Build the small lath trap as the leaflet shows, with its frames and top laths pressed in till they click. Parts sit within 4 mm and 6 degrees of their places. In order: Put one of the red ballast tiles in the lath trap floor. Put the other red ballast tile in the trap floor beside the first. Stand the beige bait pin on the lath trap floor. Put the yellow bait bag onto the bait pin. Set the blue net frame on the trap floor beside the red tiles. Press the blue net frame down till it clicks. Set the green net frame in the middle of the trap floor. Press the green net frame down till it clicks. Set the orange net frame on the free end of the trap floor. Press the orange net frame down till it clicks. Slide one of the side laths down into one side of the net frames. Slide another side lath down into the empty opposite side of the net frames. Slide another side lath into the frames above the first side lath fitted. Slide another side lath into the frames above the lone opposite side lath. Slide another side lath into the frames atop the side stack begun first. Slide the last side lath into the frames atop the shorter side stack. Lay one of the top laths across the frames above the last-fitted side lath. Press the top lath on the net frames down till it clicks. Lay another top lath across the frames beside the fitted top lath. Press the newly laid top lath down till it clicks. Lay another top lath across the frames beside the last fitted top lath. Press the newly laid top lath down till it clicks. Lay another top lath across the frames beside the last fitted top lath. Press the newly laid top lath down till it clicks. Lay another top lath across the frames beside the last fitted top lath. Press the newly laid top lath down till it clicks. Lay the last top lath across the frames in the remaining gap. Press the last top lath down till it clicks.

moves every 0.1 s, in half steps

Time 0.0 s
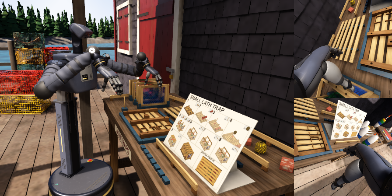C515 R454565528500600500589500455096t515488623i521606624m504606625r487607622l472604602e371563514 L511580642500600500411500545096t515512623i521394624m504394625r487393622l472396602e480570724

hold
R500496500 L500496500
R500486500e500486500 L500484500e500486500
R500470500e498470500 L500470500e500470500
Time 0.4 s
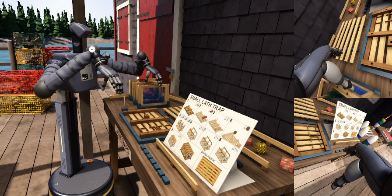C515 R455563528500600500589500455096t515488623i521606624m504606625r487607622l472604602e371561515 L511578642500600500411500545096t515512623i521394624m504394625r487393622l472396602e480569724

R498458502e500458500 L498458500e500458500
R498450502e502454500 L498450500e502454498
R500448500e504454500 L500448500e502454498
R500454500e502458500 L500456500e500458498
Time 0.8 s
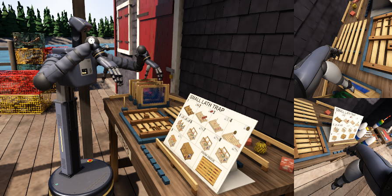C515 R454552528500600500589500455096t515488623i521606624m504606625r487607622l472604602e371551515 L511567642500600500411500545096t515512623i521394624m504394625r487393622l472396602e480559724

R500456500e500458500 L500458500e500458500
R500460500e500458500 L500458500e500458500
R500460500e500458500 L500458500e500458500
R500460500e498458500 L498460500e500458502
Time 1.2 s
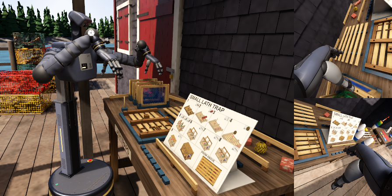C515 R454543528500600500589500455096t515488623i521606624m504606625r487607622l472604602e371542515 L511558642500600500411500545096t515512623i521394624m504394625r487393622l472396602e480549723

R500458500e500460500 L500460500e500460502
R500460500e500462500 L500462502e500462500
R500466500e498464500 L500466500e498464500
R500476500e494470500 L500476500e496468504
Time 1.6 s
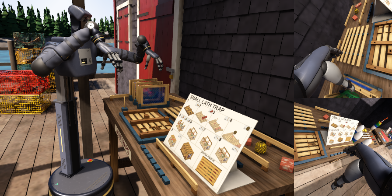C515 R455535528500600500589500455096t515488623i521606624m504606625r487607622l472604602e371534515 L511550642500600500411500545096t515512623i521394624m504394625r487393622l472396602e480541724

hold
hold
hold
hold
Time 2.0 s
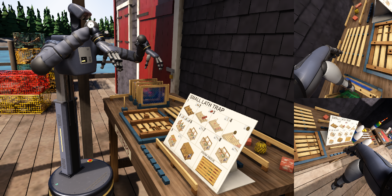C515 R454534528500600500589500455096t515488623i521606624m504606625r487607622l472604602e371532515 L511549642500600500411500545096t515512623i521394624m504394625r487393622l472396602e480539724

hold
hold
B500500494
B500500483
B500500470
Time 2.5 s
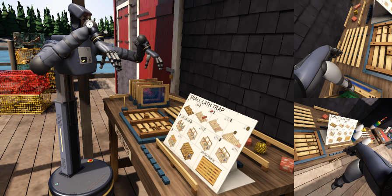C515 R452534526500600500588500453096t515488623i521606624m504606625r487607622l472604602e368532514 L511549639500600499412500547096t515512623i521394624m504394625r487393622l472396602e481539722

R496500496 L498498496 B500500459
B500500450
R496500497 L498498496 B500500442
B500500435
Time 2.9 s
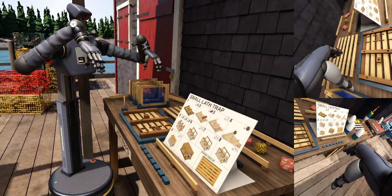C515 R432534514500600500580500440096t515488623i521606624m504606625r487607622l472604602e347532515 L507549617500600500420500560096t515512623i521394624m504394625r487393622l472396602e490539704

L498500498 B500500429
R498500501 B500500425
L497498499 B500500423
B500500424
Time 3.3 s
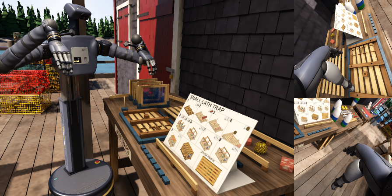C515 R399534502500600500565500424096t515488623i521606624m504606625r487607622l472604602e317532523 L496549585500600500435500576096t515512623i521394624m504394625r487393622l472396602e498539673

R498498501 B500500426
B500500430
B500500435
B500500443
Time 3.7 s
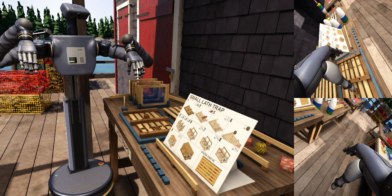C515 R365534499500600500547500412096t515488623i521606624m504606625r487607622l472604602e290532536 L478549559500600500453500588096t515512623i521394624m504394625r487393622l472396602e500539644

L501500502 B500500452
B500500462
R504498502 L503500503 B500500473
B500500485
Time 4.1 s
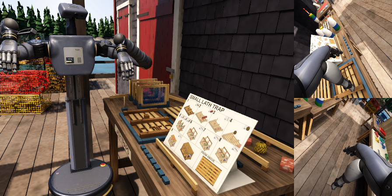C515 R347534499500600500535500406096t515488623i521606624m504606625r487607622l472604602e276532546 L465549546500600500464500593096t515512623i521394624m504394625r487393622l472396602e498539628

R506500500 L506500503 B501500495
B506500500
R503500500 B514500501
B522500501
